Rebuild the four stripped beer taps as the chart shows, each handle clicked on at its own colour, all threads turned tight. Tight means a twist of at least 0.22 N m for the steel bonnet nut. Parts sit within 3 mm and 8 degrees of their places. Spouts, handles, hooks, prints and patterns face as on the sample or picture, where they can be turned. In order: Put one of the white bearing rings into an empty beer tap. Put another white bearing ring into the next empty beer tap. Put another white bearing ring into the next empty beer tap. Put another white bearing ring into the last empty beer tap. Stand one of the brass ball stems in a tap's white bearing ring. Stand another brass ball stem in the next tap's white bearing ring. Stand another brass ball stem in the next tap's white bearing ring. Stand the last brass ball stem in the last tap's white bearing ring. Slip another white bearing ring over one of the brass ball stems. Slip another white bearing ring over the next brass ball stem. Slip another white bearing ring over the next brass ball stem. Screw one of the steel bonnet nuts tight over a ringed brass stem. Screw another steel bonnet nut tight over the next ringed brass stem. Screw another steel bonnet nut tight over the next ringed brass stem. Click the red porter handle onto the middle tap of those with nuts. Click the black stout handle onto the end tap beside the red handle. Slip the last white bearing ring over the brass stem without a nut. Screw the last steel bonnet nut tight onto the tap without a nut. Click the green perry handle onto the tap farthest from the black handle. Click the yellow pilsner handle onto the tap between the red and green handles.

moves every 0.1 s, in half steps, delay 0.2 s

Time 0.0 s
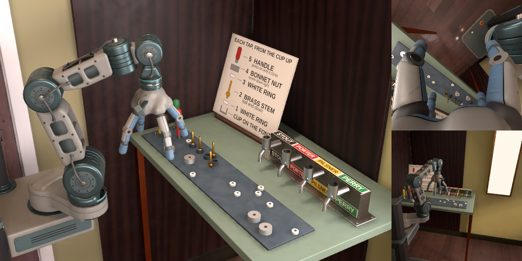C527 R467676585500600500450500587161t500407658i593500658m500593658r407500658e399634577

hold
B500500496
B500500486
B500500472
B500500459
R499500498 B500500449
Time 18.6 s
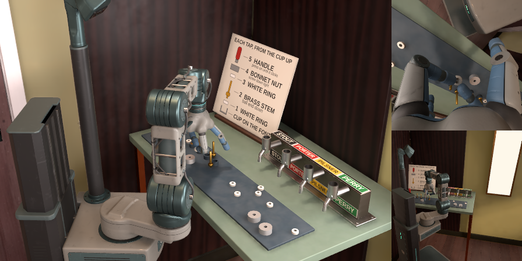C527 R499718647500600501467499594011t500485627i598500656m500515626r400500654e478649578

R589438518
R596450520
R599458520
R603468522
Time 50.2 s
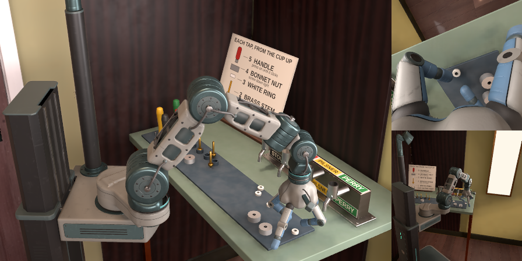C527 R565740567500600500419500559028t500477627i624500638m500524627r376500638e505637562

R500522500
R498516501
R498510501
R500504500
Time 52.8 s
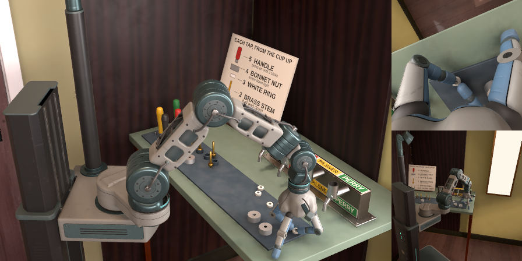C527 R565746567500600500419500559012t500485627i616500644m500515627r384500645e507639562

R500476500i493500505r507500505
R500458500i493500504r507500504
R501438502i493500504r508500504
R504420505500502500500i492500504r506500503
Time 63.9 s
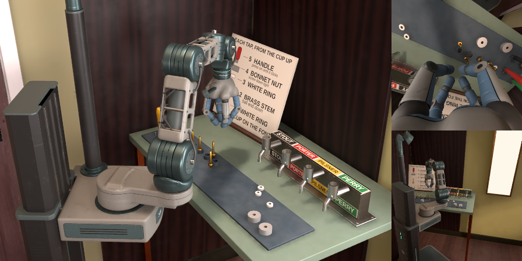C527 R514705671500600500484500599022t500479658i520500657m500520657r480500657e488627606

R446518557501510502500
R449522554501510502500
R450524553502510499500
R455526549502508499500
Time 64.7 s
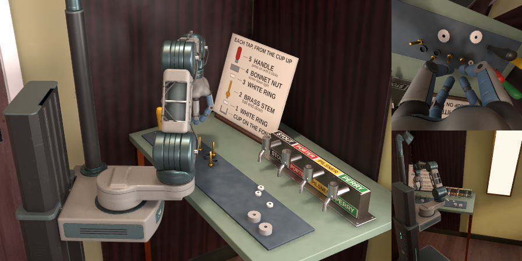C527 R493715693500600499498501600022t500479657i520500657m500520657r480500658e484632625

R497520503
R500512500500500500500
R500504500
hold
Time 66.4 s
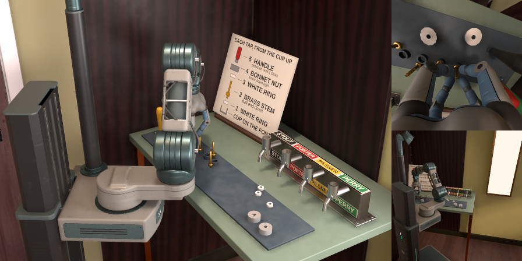C527 R491729695500600500499500600022t500479657i520500657m500520657r480500658e484635629

hold
Rr505500500
Rt500505500i495500500m500495500r505500500
Rt500505500i495500500m500495500r505500500
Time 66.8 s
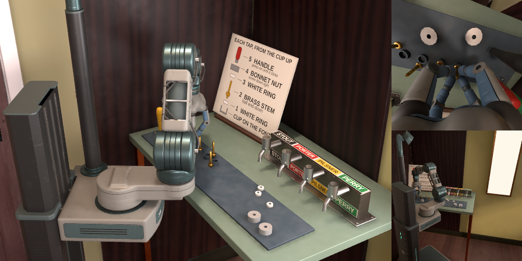C527 R491729695500600500499500600014t500483657i516500657m500517657r484500658e484635629

Rt500505500i495500500m500495500r505500500
Rt500505500i495500500m500495500r506500500
Rt500501499i498500499m500498499r503500499
Rt500504497i493500496m500493496r507500496
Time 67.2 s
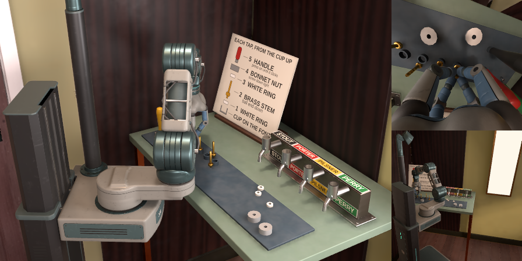C527 R491729695500600500499500600006t500488658i513500658m500513658r488500658e484635629

R499500498t500506496i489500493m500489493r511500493
Rt500508496i487500493m500487493r513500492
hold
Rm500489494
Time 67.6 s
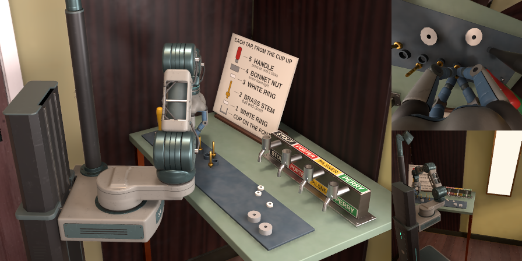C527 R491729695500600500499500600004t500489657i511500657m500511657r489500658e484635629

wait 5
R500498500
R500486500
R500472500
R502452499
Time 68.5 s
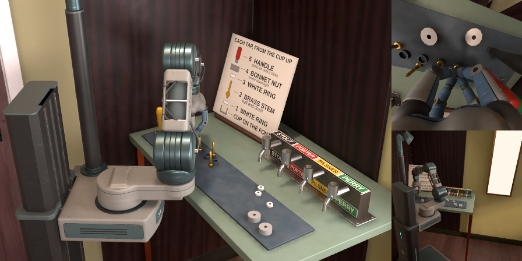C527 R491728695500600500499500600003t500489657i511500657m500511657r489500657e484634629

R509434495
R523420487
R536416478
R552422468
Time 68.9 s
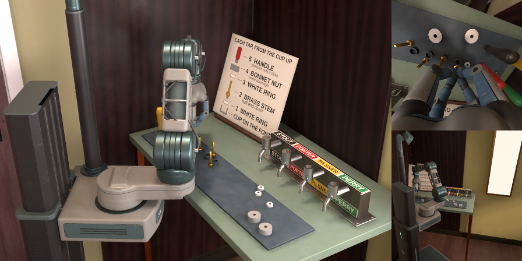C527 R493714694500600500499500600003t500489657i511500657m500511657r489500657e485631624

R564430461
R573442457
R578454453
R580462453
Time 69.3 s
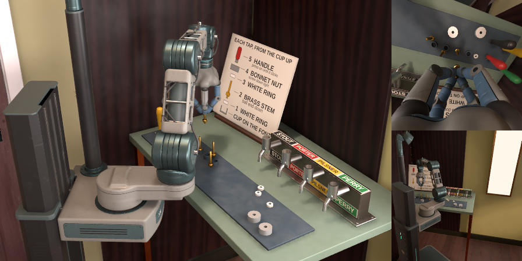C527 R507699686500600500499500600003t500489657i511500657m500511657r489500657e488628616

R583470451
R585478449
R587482448
R588490447e527510483
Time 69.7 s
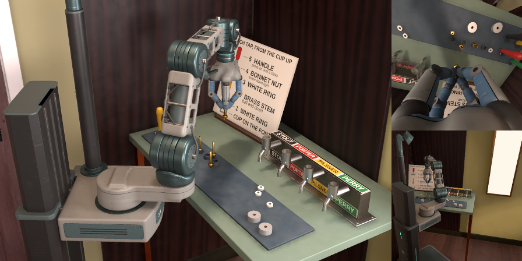C527 R522693676500600500499500600003t500489657i511500657m500511657r489500657e491628612

R587496448e531514485
R583504451
R576512454
R561522464
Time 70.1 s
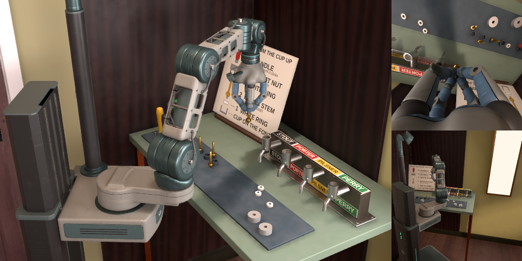C527 R541691665500600500499500600003t500489657i511500657m500511657r489500657e497630608

R543526473
R523526487
R509522495
R500512500
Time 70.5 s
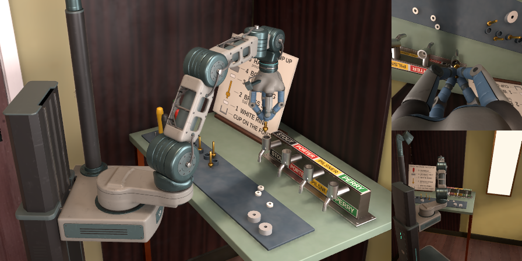C527 R553696658499600500499500600003t500489657i511500657m500511657r489500657e503632606

hold
hold
hold
R500500500
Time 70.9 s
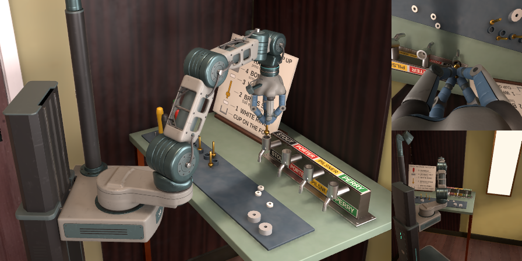C527 R554698658500600500499500600003t500489657i511500657m500511657r489500657e503632606

R500502500
R503504500
R503506500
R500508500
R500510500
R500510500i487500493m501489494r511500494
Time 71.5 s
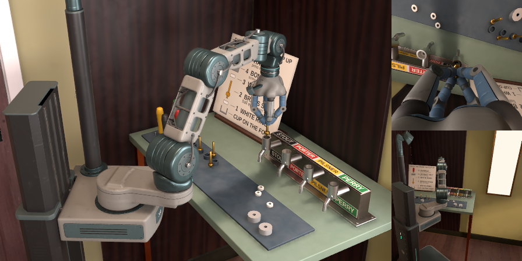C527 R554699658500600500499500600003t500489657i511500657m500511657r489500657e504632606

R500510500
R499510498
R499510498
R500510500
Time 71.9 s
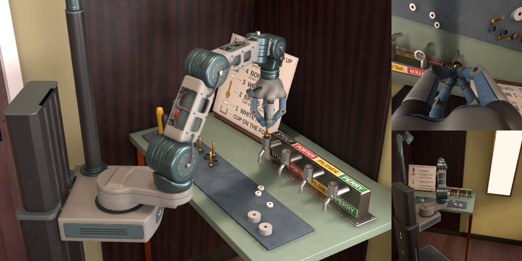C527 R554701658500600500499500600003t500489657i511500657m500511657r489500657e504633606

R500510500
R500510500
R500510500
R500510500
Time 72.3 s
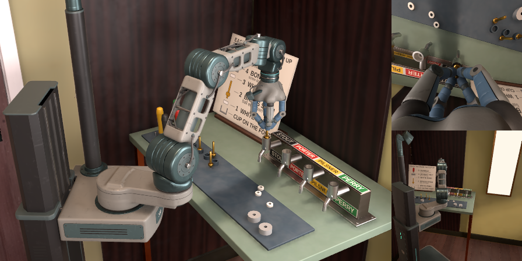C527 R554703658500600500499500600003t500489657i511500657m500511657r489500657e504633606

R500508500
R500508500
R500506500
R500500500t500506497m501489494
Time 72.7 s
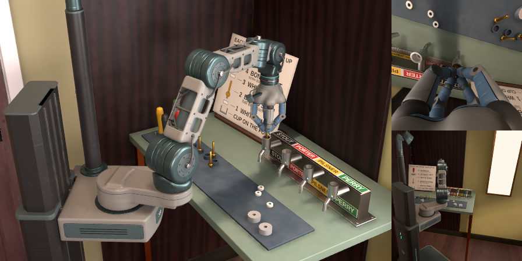C527 R554706658500600500499500600003t500489657i511500657m500511657r489500657e504633606

Rm501489494
Ri487500492m501489494
Rm501489494
Rm501489494
Rm501489494
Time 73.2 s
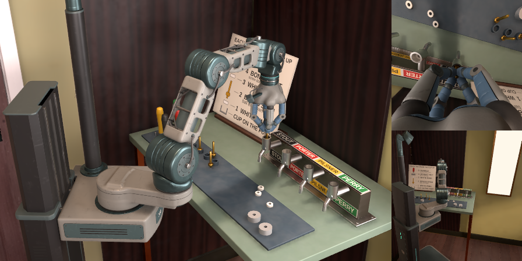C527 R554706658500600500499500600006t500488657i513500658m500512657r488500658e504633606

Rt500505497i489500494m501491495r509500495
Rt500502499i495500498m501496498r504500498
Rt500499500i501500500m500501500r499500500
Rt500497500i503500500m500503500r497500500
Rt500495500i505500500m500505500r495500500
Rt500491500i508500500m500508500r491500500
Rt500493500
Rr495500500
Ri502500500m500502500
hold
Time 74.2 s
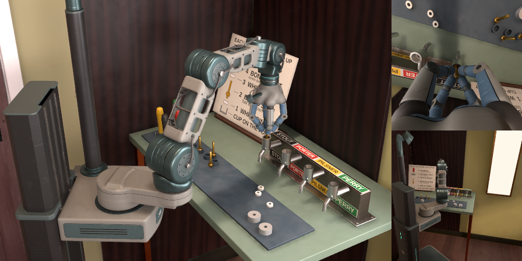C527 R554706658500600500499500600019t500480657i519500657m500519657r481500658e504633606

R500498500
R500488500
R499476498
R494462502
R485452507
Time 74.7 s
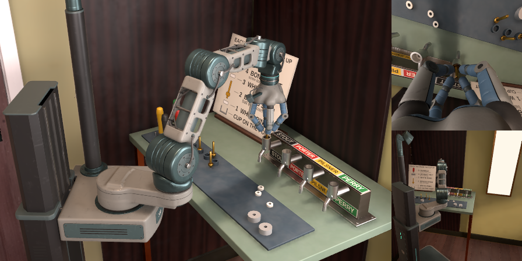C527 R554705658500600500499500600023t500479657i521500657m500521657r479500657e504633606

R461460519
R434474533
R416488539
R410498542
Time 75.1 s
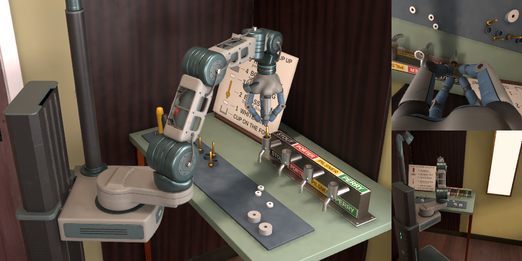C527 R548696661500600500499500600023t500479657i521500657m500521657r479500658e499630606

R410508542
R412516543
R412522543
R413528542
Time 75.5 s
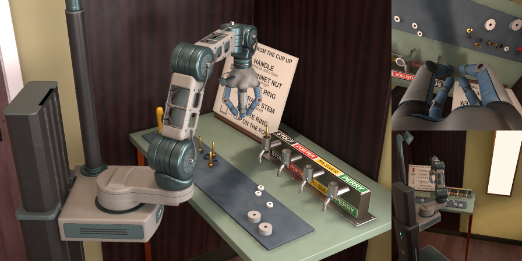C527 R531695669500600500499500600023t500479657i521500657m500521657r479500658e493628607

R416534539
R419542537
R427550533
R440558528
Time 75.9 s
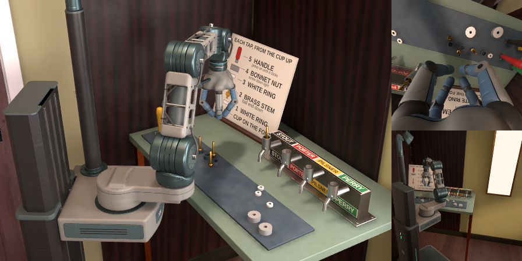C527 R510703679500600500499500600023t500479657i521500657m500521657r479500658e487627612

R459558520
R478552510
R488540504
R496528501
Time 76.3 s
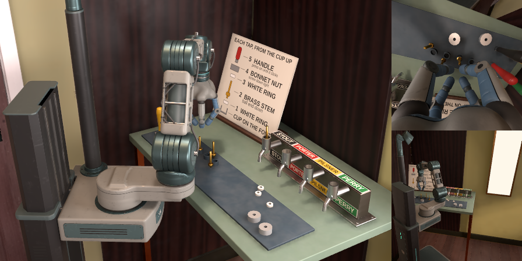C527 R499713684500600499499501600023t500479657i521500657m500521657r479500658e486628616

R500514500
hold
R502500499
hold
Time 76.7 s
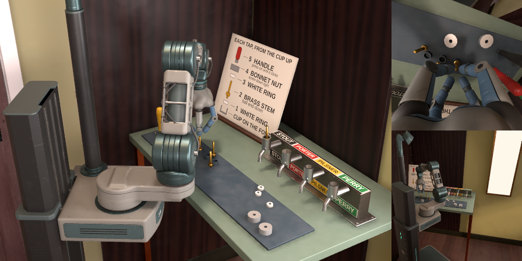C527 R497720685500600500499500600023t500479657i521500657m500521657r479500658e486629618

hold
R500514500
R500534500
R500540500e503516510
R500532500
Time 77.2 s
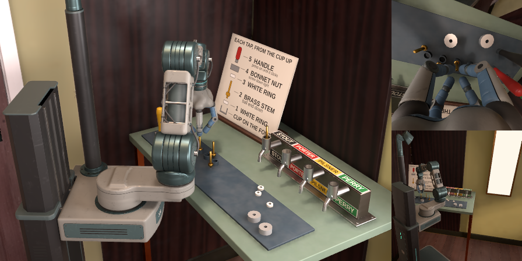C527 R498722685500600500499500600023t500479657i521500657m500521657r479500658e486630619

R500520497
R500512500
hold
hold
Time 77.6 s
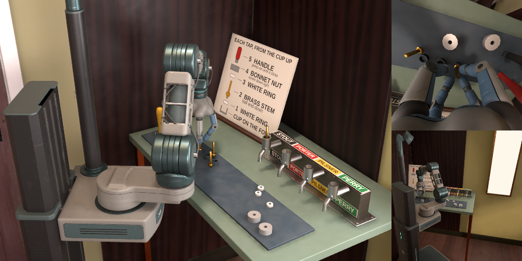C527 R498729684500600500499500600023t500479657i521500657m500521657r479500658e486632620

R500500500
hold
Rt500502500i497500500m500497500r504500500
Rt500504500i495500500m500495500r505500500
Rr505500500
Rt500504500i495500500m500495500r505500500
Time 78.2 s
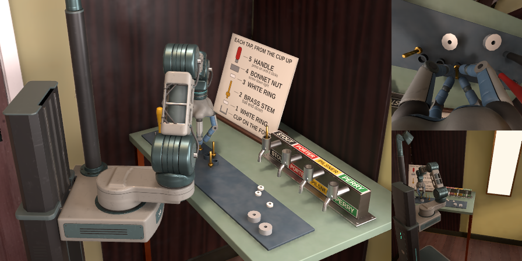C527 R498729684500600500499500600022t500479657i520500657m500520657r480500658e486632621

Rt500504500i495500500m500495500r505500500
Rt500504500i495500500m500495500r505500500
Rt500504500i495500500m500495500r505500500
Rt500504501i495500500m500495500r506500500
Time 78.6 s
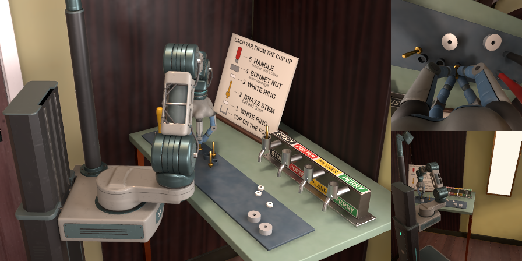C527 R498729684500600500499500600010t500485657i514500658m500514657r487500658e486632621

Rt500504500i500500499m500499499r501500499
Rt500501499i496500498m500496498r504500498
Rt500504497i491500495m500491495r509500495
Rt500506496i486500493m500486493r514500493
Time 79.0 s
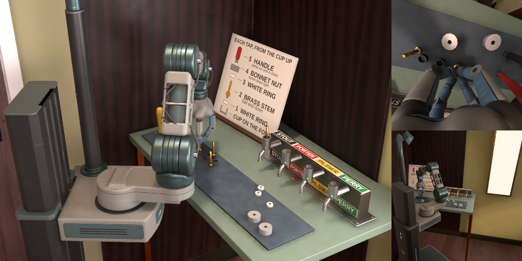C527 R498729684500600500499500600006t500488658i513500658m500512658r488500658e486632620

Rt500507496i486500493r514500493
hold
hold
Rr513500492
hold
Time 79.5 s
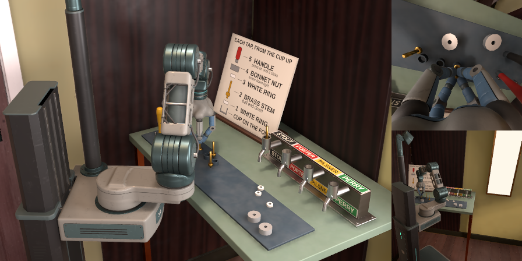C527 R498729684500600500499500600003t500488657i511500658m500511657r489500658e486632621

hold
hold
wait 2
R500490500
R500476500
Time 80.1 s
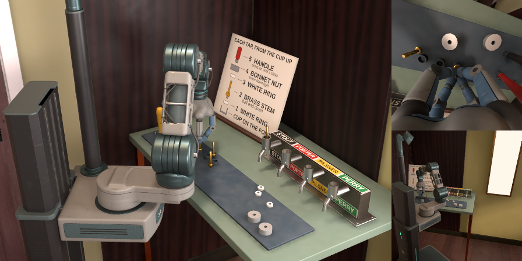C527 R498729684500600500499500600003t500488657i511500658m500511657r489500657e486632621

R503454497
R506436495
R519424485
R535418474
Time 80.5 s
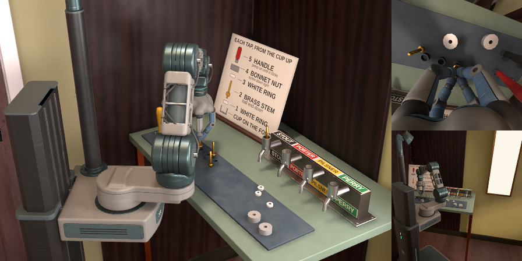C527 R498724684500600500499500600003t500488657i511500658m500511657r489500657e486631619

R552422463
R562432455
R569444449
R574454445
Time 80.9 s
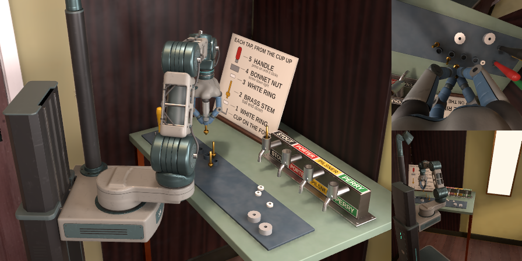C527 R507705678500600500499500600003t500488657i511500658m500511657r489500657e487627608

R577464443
R579468441
R580474440
R582480442
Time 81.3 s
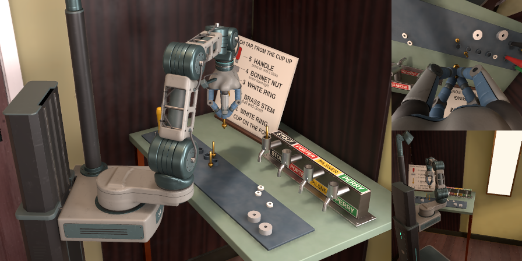C527 R521696668500600500499500600003t500488657i511500658m500511657r489500657e489626603

R582486442
R582490439
R582494439
R583498441
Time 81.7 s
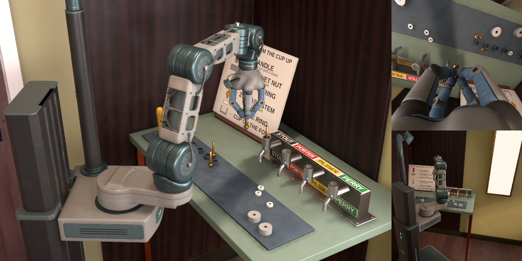C527 R539692655499600500499500600003t500488657i511500658m500511657r489500657e494627598

R580504443
R574512445
R560520454
R546526465
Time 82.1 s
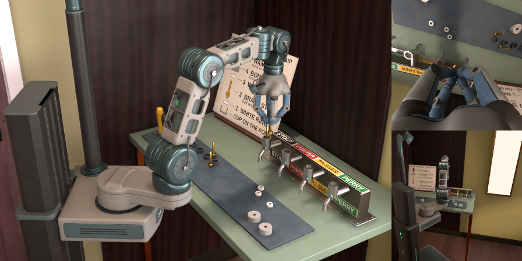C527 R557691641499600500499500600003t500488657i511500658m500511657r489500657e501629596

R526526481
R509522495
R500514500
hold
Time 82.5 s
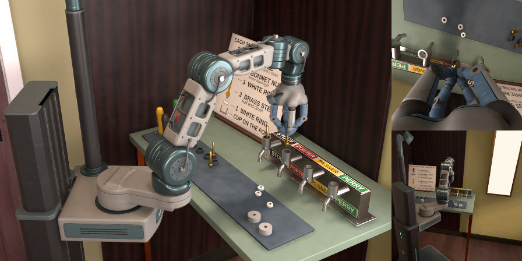C527 R567696634499600500499500600003t500488657i511500658m500511657r489500657e506631595

R500500500r512500493
hold
hold
R500500500
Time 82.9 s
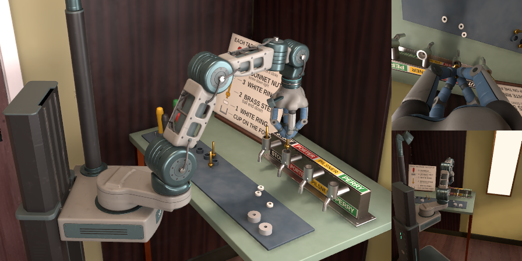C527 R567698634500600500499500600003t500488657i511500658m500511657r489500657e506632595

R500502500
R500506500
R500510500e503508495
R500510500
R500510500
R500510503
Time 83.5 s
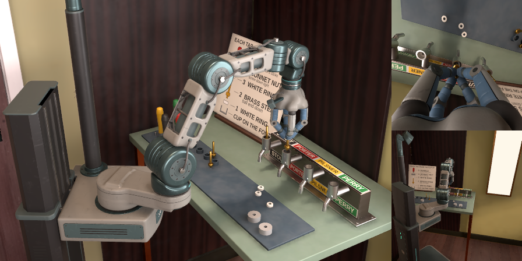C527 R567700634500600500499500600003t500488657i511500658m500511657r489500657e507633595

R500510500
R500508497
R500510500
R500510500
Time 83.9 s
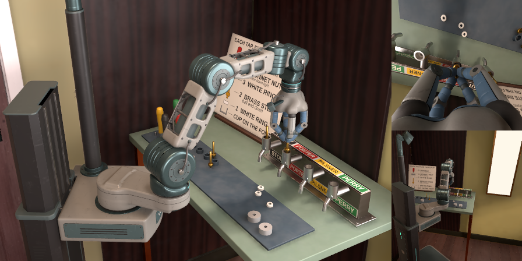C527 R567702634500600500499500600003t500488657i511500658m500511657r489500657e507633595

R500510500
R499510498
R500510500
R500510500
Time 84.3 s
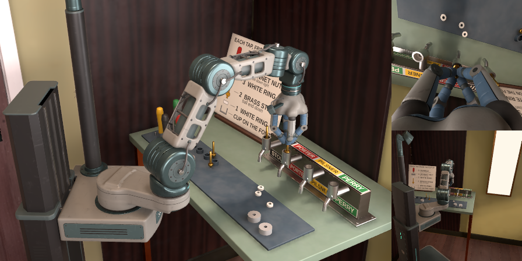C527 R567704634500600500499500600003t500488657i511500658m500511657r489500657e507633595

R500510500
hold
hold
R500500500
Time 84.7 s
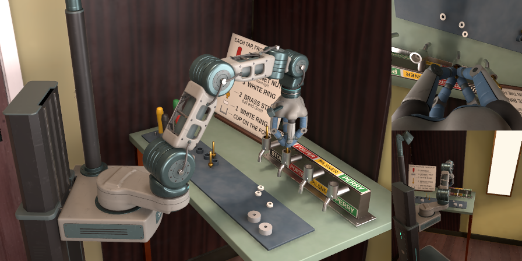C527 R567706634500600500499500600003t500489657i511500658m500511657r489500657e507633595

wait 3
Rt500505498i490500495m500491495r508500496
R500502500t500501500i497500499m500497499r502500499
R500504500t500499500i501500500m500501500r499500500
Rt500497500i504500500m500504500r497500500
